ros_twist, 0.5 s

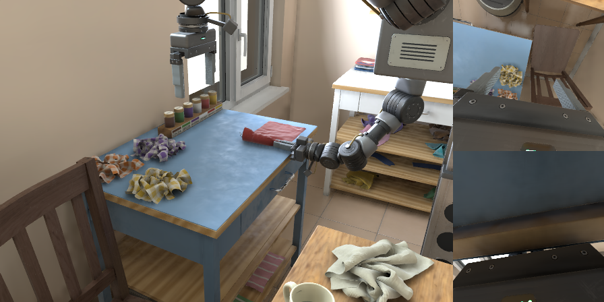R 487 -117 776, 100 1 1, -1 100 -5, 8. L 467 427 1137, 0 0 -100, 0 100 0, 110. Base. Camera -41 1144 1385, 46 -78 -43, -86 -51 -1

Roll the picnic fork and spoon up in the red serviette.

right_twist: {linear: {x: -0.002, y: -0.011, z: 0.014}, angular: {x: 0.68, y: 0.02, z: -0.03}}
right_gripper: {position: 0.006}
left_twist: {linear: {x: 0.000, y: 0.000, z: 0.000}, angular: {x: 0.00, y: 0.00, z: 0.00}}
left_gripper: {position: 0.110}
cmd_vel: {linear: {x: 0.000, y: 0.000}, angular: {z: 0.000}}
